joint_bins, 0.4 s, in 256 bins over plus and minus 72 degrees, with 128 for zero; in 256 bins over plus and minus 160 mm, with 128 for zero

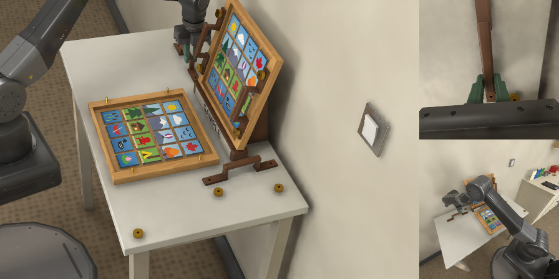R joints -17 63 51 0 66 -61, 719 136 864, 0 0 -100, 98 -20 0, 17. Torso joints 455. Base. Camera -175 -1270 2019, 43 60 -67, 85 -52 8

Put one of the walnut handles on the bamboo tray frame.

128 123 130 128 130 131 19 128 128 128 128
